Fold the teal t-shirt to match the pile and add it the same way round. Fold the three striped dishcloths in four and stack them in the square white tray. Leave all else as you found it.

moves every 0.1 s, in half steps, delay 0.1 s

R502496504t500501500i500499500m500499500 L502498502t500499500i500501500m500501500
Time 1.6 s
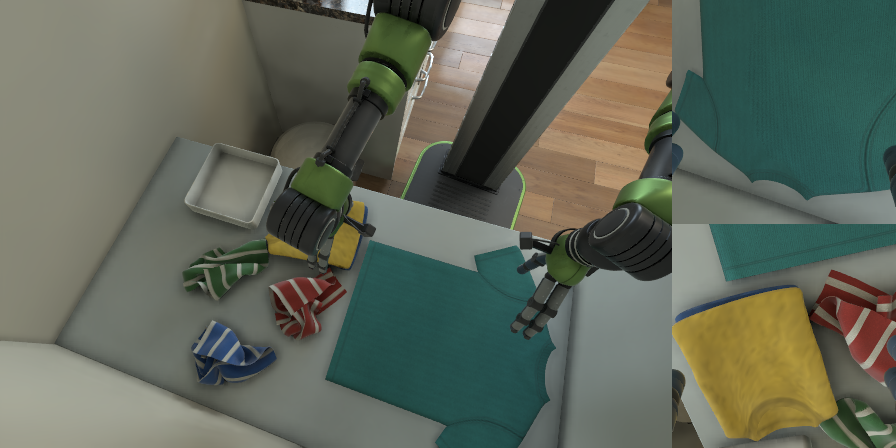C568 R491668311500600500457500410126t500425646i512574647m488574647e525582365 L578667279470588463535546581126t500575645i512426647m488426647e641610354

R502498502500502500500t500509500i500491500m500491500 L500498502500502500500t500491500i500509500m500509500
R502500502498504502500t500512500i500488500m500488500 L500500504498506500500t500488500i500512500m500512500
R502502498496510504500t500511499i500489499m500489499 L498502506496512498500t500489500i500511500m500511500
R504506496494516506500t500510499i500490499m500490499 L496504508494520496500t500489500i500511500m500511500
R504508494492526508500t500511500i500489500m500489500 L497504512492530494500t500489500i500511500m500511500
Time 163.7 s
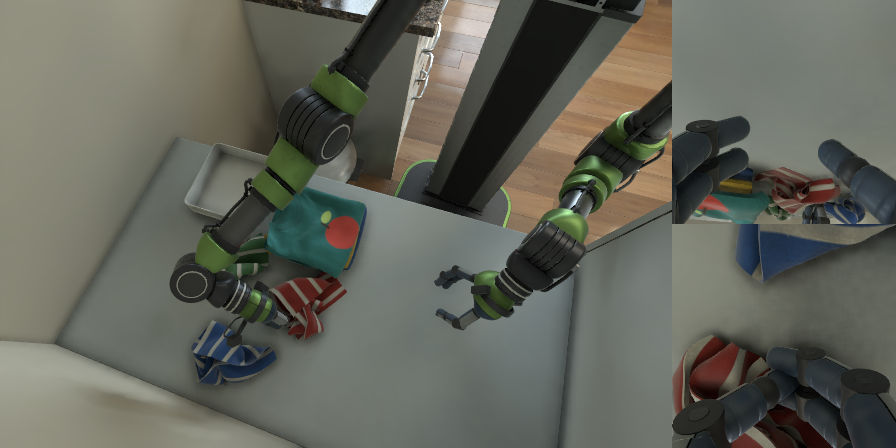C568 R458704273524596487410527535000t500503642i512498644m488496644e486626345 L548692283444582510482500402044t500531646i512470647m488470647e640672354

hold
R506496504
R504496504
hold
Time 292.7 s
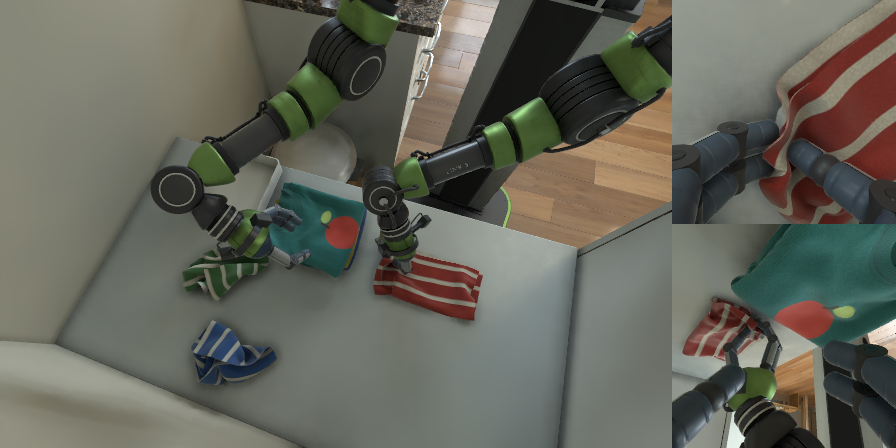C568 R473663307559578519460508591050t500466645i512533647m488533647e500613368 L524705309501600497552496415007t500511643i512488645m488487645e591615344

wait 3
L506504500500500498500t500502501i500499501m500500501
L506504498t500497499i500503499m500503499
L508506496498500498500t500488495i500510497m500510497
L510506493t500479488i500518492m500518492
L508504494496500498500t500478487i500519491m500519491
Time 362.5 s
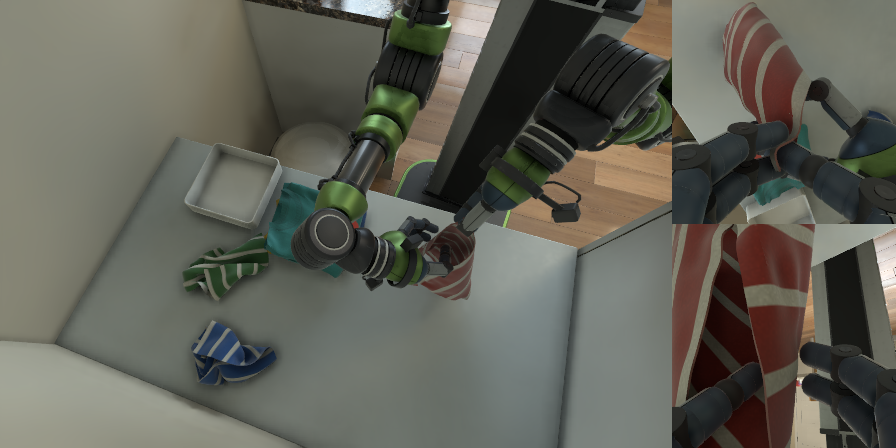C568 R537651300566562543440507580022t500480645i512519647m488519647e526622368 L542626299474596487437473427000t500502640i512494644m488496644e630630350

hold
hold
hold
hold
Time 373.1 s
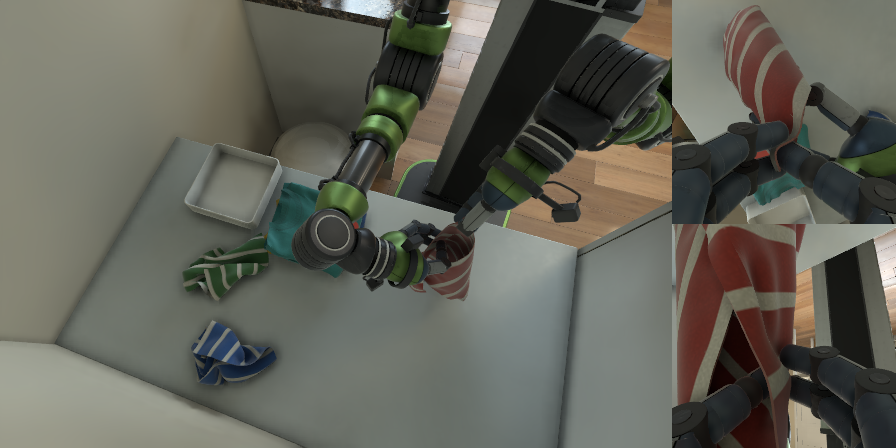C568 R537651300566562543441507580000t500492644i512506646m488506646e526622368 L542626299474596487437473427000t500502640i512494644m488496644e630630350

hold
hold
Ri500499500
hold
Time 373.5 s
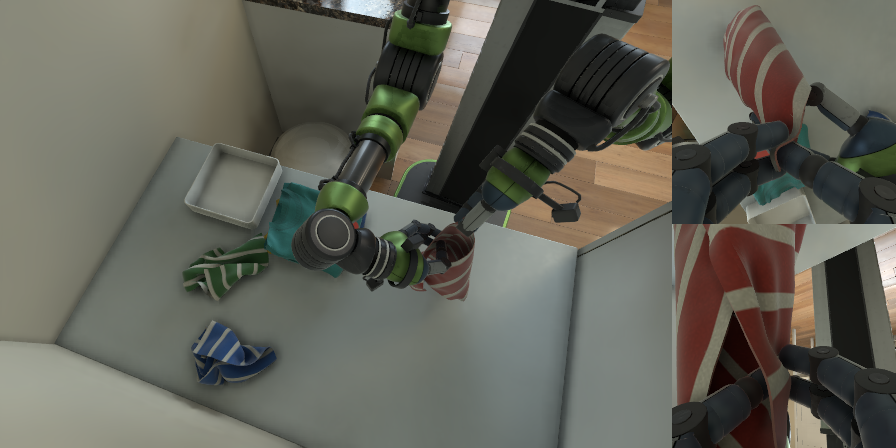C568 R537651300566562543441507580000t500492644i512506645m488505646e526622368 L542626299474596487437473427000t500502640i512494644m488496644e630630350

hold
hold
R500502500 L502496502
R498506500 L504492502
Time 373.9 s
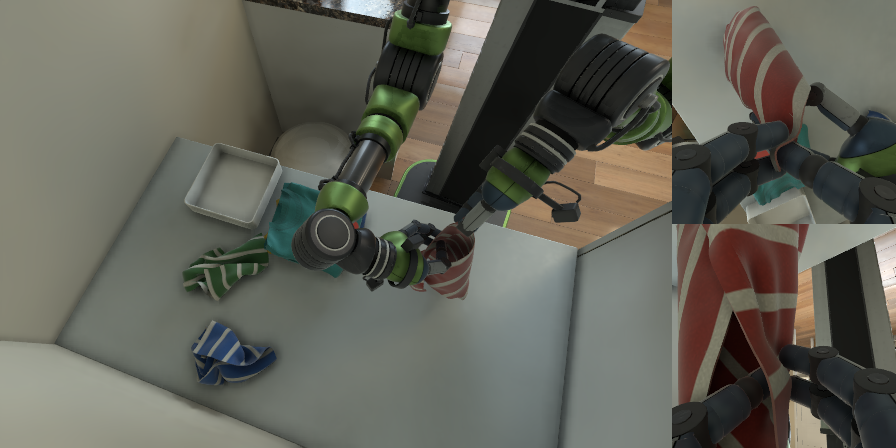C568 R537651300566562543441507580000t500492644i512506646m488505646e526622368 L542626299474596487437473427000t500502640i512494644m488496644e630630350

R496510500 L504488500
R494514500 L506484500
R492516500 L504482500
R492518500 L506480500
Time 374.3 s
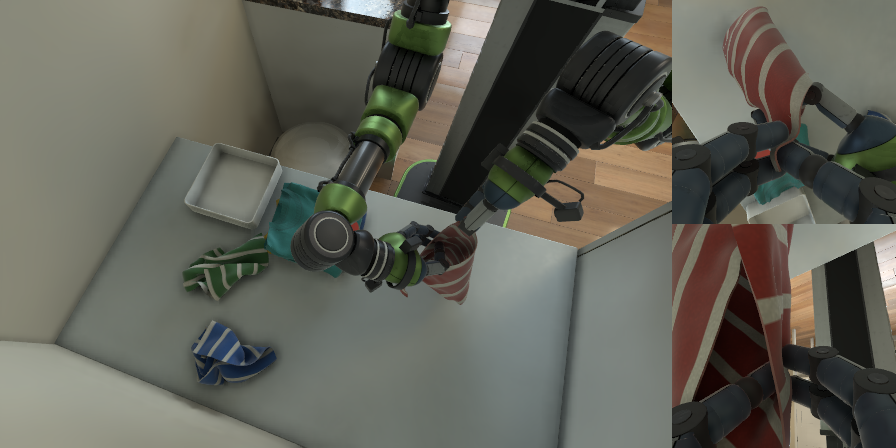C568 R536652299566562543440507580000t500492644i512506646m488505646e526622368 L543625299474596487437473427000t500502640i512494644m488496644e629630350

R492518500 L506478502i500517491
R492520500 L506478502
R492520500 L506476500
R492518500 L506480500
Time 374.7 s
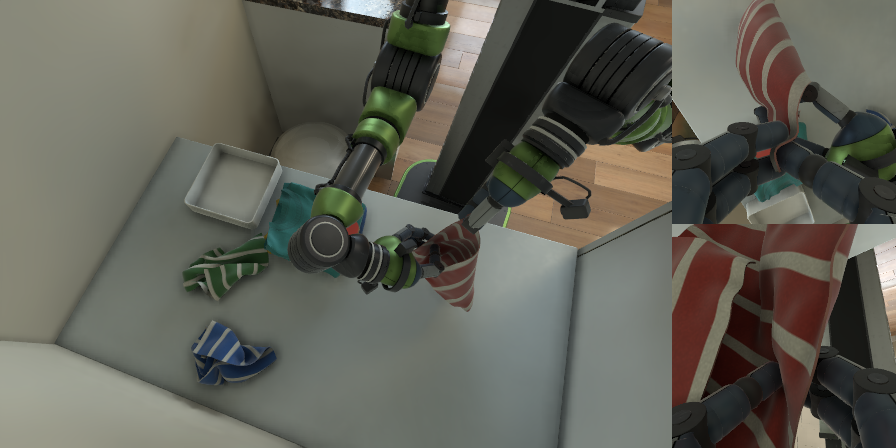C568 R535655299566562543441507580000t500492644i512506646m488505646e525622367 L543623299474596487437473427000t500502640i512494644m488496644e628629349

R492518500 L506482500
R494514500 L504484502
R496510500500500500500
R500506502
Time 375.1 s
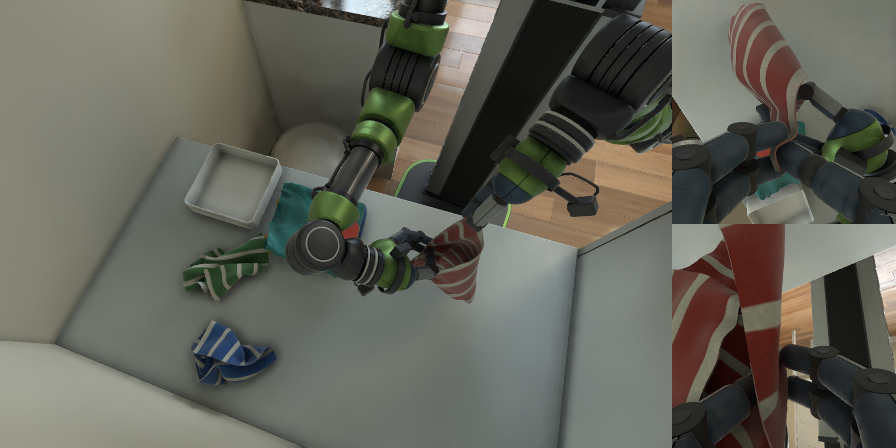C568 R533657299566562543440507580000t500492644i512506646m488505646e524621367 L544620298474596487437473427000t500502640i512494644m488496644e627629349

hold
hold
hold
hold
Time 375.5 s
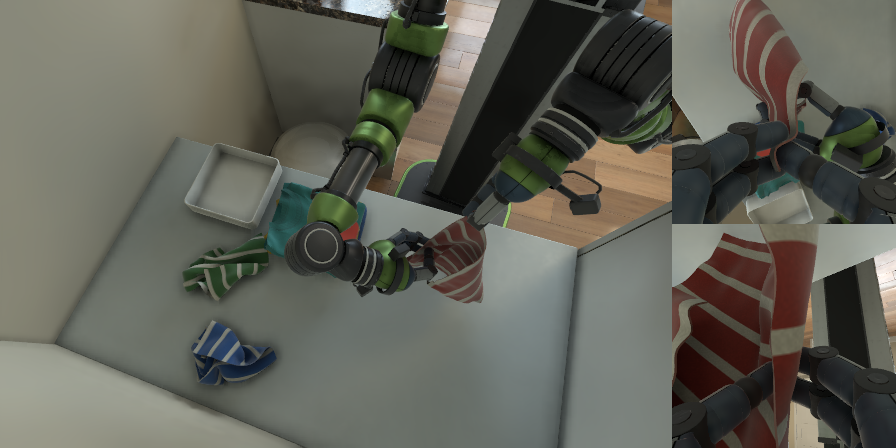C568 R533658299566562543440507580000t500492644i512506646m488505646e524621366 L544619298474596486437473427000t500502640i512494644m488496644e626629348

hold
hold
hold
hold
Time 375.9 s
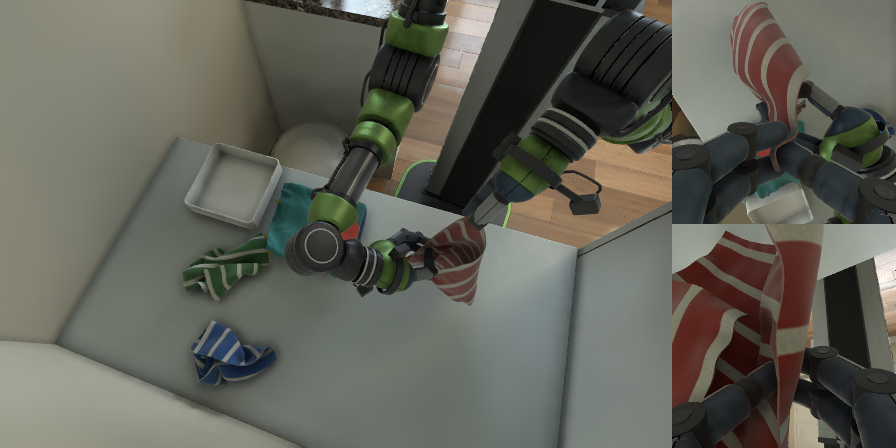C568 R533658299566562543440507580000t500492644i512506646m488505646e524621366 L544619298474596486437473427000t500502640i512494644m488496644e626629348

Rt500499500i500501500m500501500
Rt500496501i500505501m500506501
Rt500493501i500508500m500508501
Rt500494501i500507500m500508501
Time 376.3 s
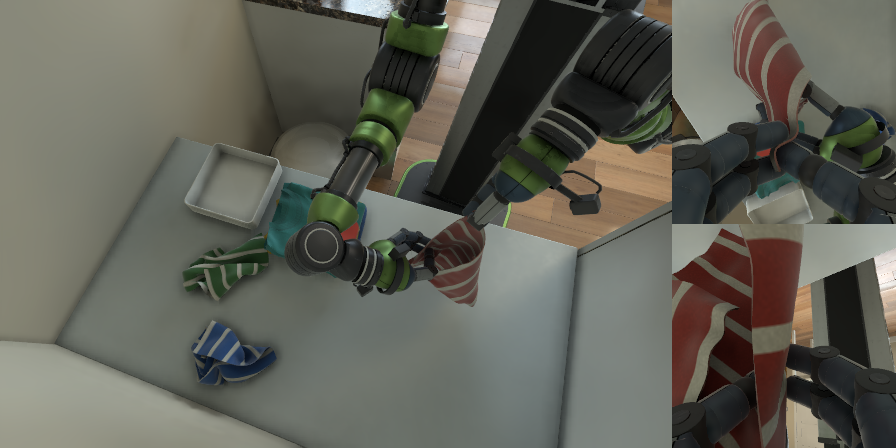C568 R533658299566562543440507580000t500491644i512507646m488506646e524621366 L544619298474596486437473427000t500502640i512494644m488496644e626629348

Ri500504500
Rm500502500
hold
hold
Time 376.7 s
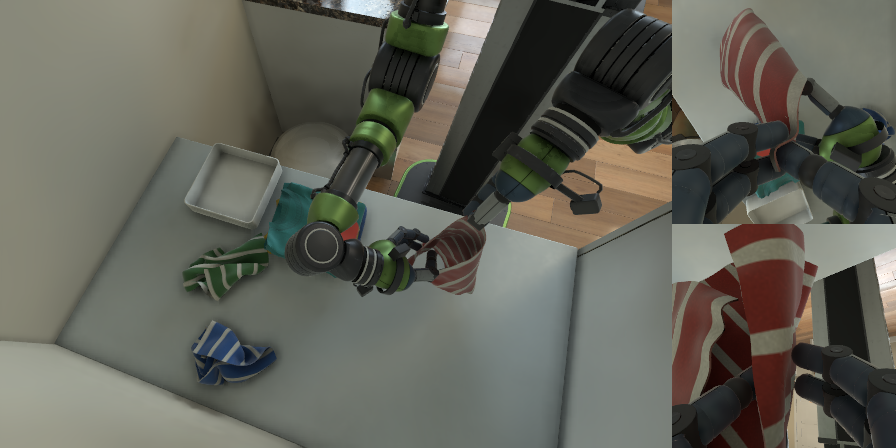C568 R533658299566562543440507580011t500485645i512514646m488514647e524621367 L544619298474596486437473427000t500502640i512494644m488496644e626629348

R500502500
R498508500
R498514498
R496516498
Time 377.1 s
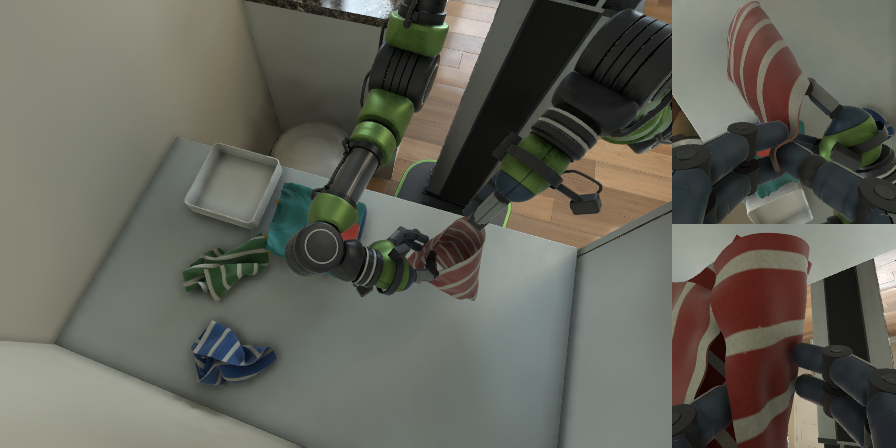C568 R533659299566562543440507580011t500485645i512514646m488514647e524621366 L544619298474596486437473427000t500502640i512494644m488496644e626629348

R496518498
R496518498
R496518498
R496518498
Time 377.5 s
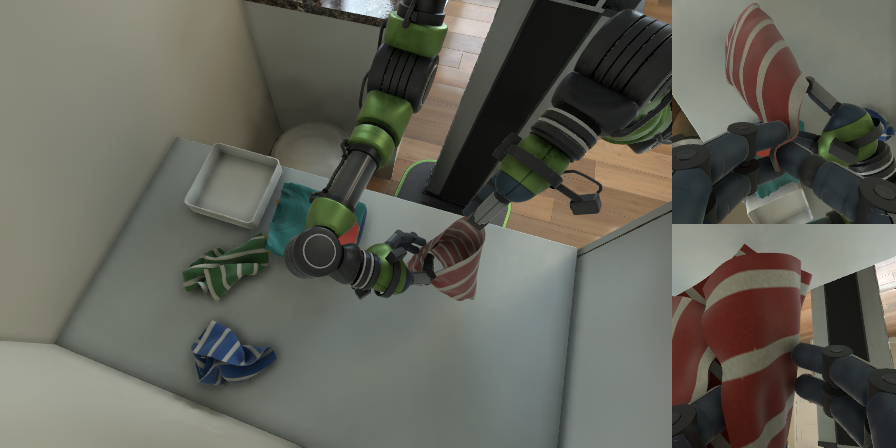C568 R532661298566562543441507580011t500485645i512514646m488514647e523621365 L544619298474596486437473427000t500502640i512494644m488496644e626629348

R496518498
R496516498
R496514498
R498510498
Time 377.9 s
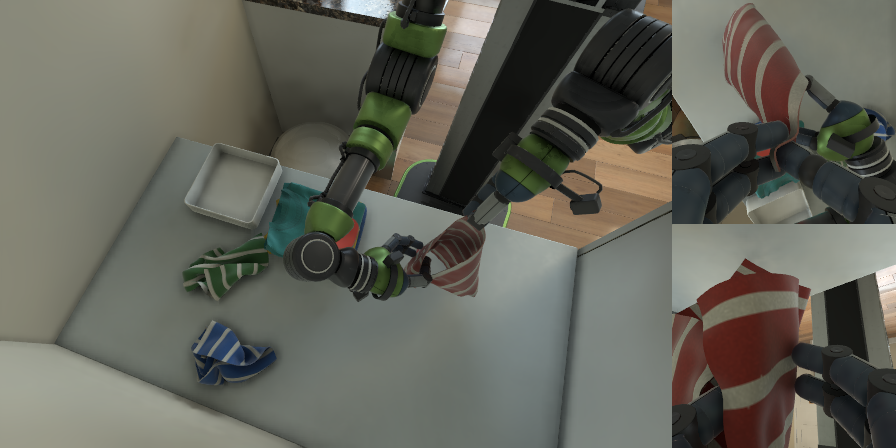C568 R531664298566562543440507580011t500485645i512514646m488514647e522620364 L544619298474596486437473427000t500502640i512494644m488496644e626629348

R500506500
hold
hold
hold
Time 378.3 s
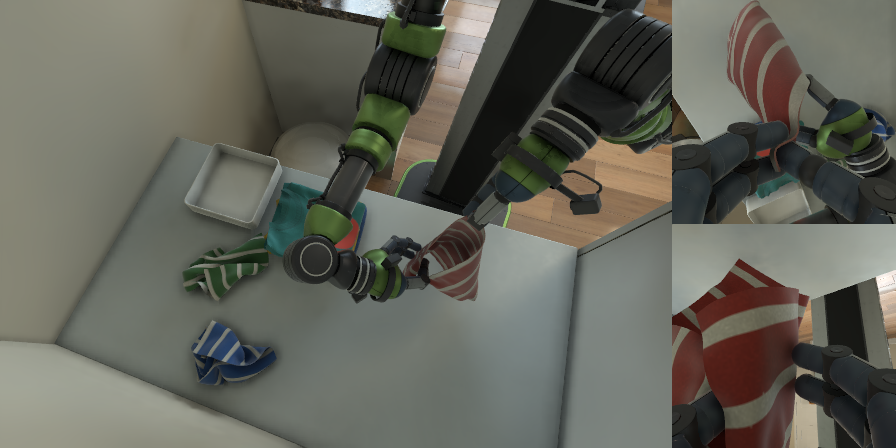C568 R531666297566562543440507580011t500485645i512514646m488514647e522619364 L544619298474596486437473427000t500502640i512494644m488496644e626629348

hold
hold
hold
hold
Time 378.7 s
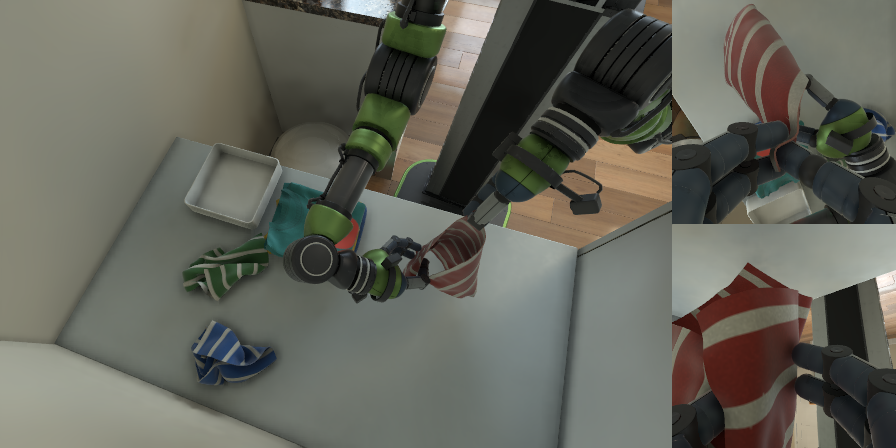C568 R531666297566562543440507580011t500485645i512514646m488514647e522620364 L544619298474596486437473427000t500502640i512494644m488496644e626629348

hold
hold
hold
hold
